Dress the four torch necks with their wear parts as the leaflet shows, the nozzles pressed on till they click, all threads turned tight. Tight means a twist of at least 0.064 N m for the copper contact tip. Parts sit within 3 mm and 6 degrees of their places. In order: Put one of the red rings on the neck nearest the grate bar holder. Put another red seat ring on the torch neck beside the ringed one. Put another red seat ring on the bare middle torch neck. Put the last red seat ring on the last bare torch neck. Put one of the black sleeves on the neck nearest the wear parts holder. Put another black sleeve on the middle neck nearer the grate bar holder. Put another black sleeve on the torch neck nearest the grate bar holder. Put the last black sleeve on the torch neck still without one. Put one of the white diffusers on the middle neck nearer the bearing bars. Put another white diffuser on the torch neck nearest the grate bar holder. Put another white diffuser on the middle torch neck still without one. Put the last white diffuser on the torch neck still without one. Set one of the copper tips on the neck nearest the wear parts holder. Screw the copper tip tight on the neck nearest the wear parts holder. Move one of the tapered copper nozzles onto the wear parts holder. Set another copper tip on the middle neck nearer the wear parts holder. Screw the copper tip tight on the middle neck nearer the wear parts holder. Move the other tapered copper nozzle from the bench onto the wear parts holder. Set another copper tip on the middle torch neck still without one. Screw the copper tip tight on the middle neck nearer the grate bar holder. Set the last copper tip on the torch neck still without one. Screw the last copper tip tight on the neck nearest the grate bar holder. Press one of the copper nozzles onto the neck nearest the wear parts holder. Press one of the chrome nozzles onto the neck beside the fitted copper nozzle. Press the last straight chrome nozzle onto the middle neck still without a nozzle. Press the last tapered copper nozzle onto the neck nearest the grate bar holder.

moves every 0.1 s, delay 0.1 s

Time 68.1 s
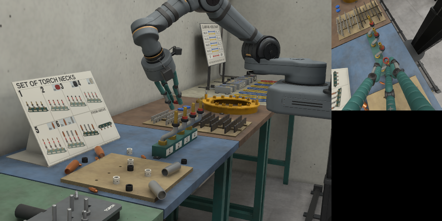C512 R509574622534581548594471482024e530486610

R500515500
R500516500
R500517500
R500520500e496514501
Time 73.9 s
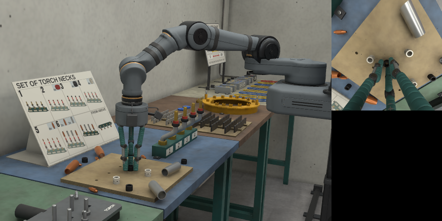C512 R476617577500600500591500459019e521515603

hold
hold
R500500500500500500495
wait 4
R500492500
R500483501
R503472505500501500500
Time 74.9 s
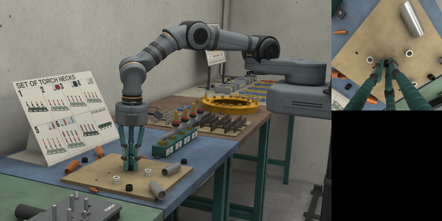C512 R476616577500600500591500459018e521514604

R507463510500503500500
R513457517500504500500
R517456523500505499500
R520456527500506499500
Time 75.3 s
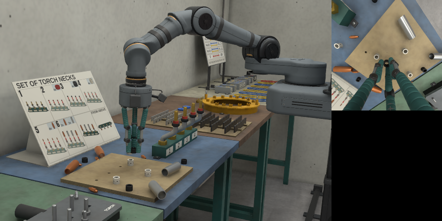C512 R479601581499600500590501456019e526501609

R521458529501506498500
R523462532501506498500
R525467535501507498500
R527473538500507499500
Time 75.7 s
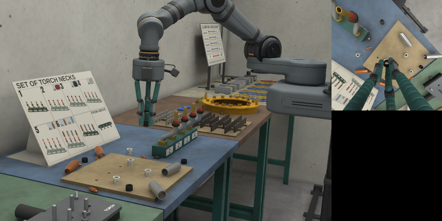C512 R488582594499600500585501448018e536484620

R529477541500506499500
R530484542501506498500
R529489541501506498500e526486531
R526495536501505499500e523489526
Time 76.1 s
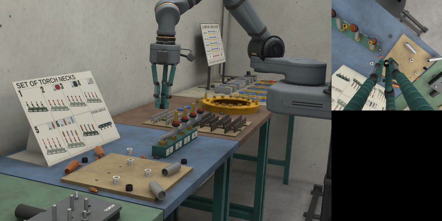C512 R501572611499600500580501440018e549472634

R522498530500504499500e517491520
R515500520500503499500
R508501512
R503501505
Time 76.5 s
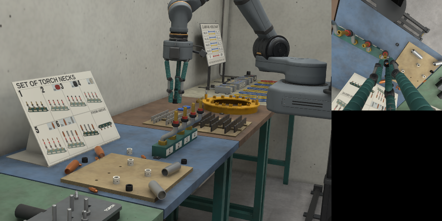C512 R510570623499600500576500435018e558468644

hold
hold
R500500500
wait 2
R500506500
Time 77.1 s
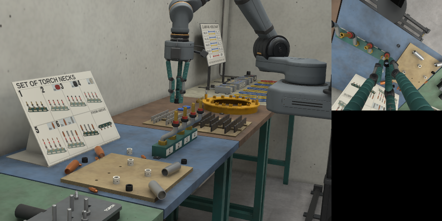C512 R511570625500600500576500435018e559468644

R500512499
R499515499
R499515500
R500514500
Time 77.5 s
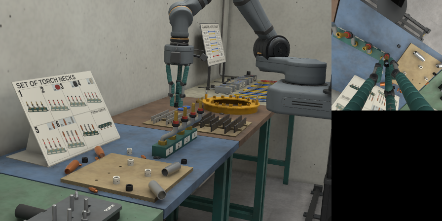C512 R511575625500600500576500435018e557469643

R500513500
R500516500
R500519500
R500516500
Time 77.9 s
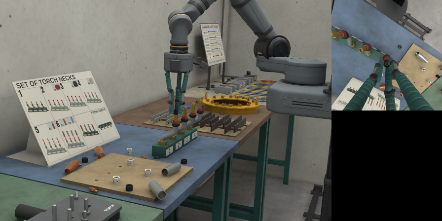C512 R511581625500600500576500435018e554472643

R500510500
R500505500
hold
R500501500
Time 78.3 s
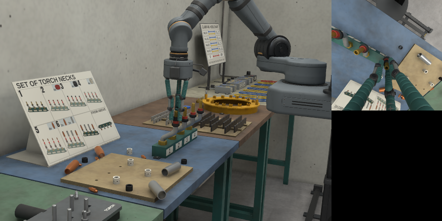C512 R511586625500600500576500435018e552474642

hold
R500501500500500500517
hold
hold
hold
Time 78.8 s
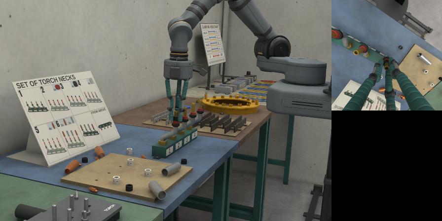C512 R511586625500600500576500435024e552474642

hold
hold
hold
hold
R500492500
